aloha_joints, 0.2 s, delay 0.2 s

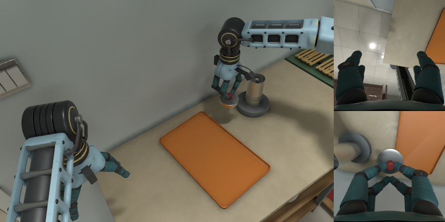R joints 111 37 -118 67 -68 82 115, 587 -275 166, 1 1 -100, 0 100 1, 11, tips 19 -12 131, 19 15 131, -19 6 130, -19 -4 131. L joints 119 40 -107 77 -69 97 -55, 536 238 276, 0 0 -100, 0 -100 0, 112, tips 19 66 131, 19 -66 131, -19 -66 131, -19 66 131. Torso joints 678. Camera 205 260 791, 55 -40 -74, -67 -73 -10
[2.077, 0.697, -1.861, 1.349, -1.207, 1.699, -0.952, 1.00, 0.019, 0.066, 0.131, 0.019, -0.066, 0.131, -0.019, -0.066, 0.131, -0.019, 0.066, 0.131, 1.934, 0.641, -2.068, 1.170, -1.195, 1.425, 2.004, 0.10, 0.019, -0.012, 0.131, 0.019, 0.015, 0.131, -0.019, 0.006, 0.130, -0.019, -0.004, 0.131, 0.678]

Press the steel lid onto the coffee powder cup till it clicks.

[2.077, 0.697, -1.861, 1.348, -1.208, 1.699, -0.952, 1.00, 0.019, 0.066, 0.131, 0.019, -0.066, 0.131, -0.019, -0.066, 0.131, -0.019, 0.066, 0.131, 2.001, 0.782, -2.067, 1.047, -1.219, 1.557, 1.762, 0.00, 0.019, 0.008, 0.120, 0.019, -0.017, 0.113, -0.019, -0.022, 0.112, -0.019, 0.023, 0.111, 0.678]
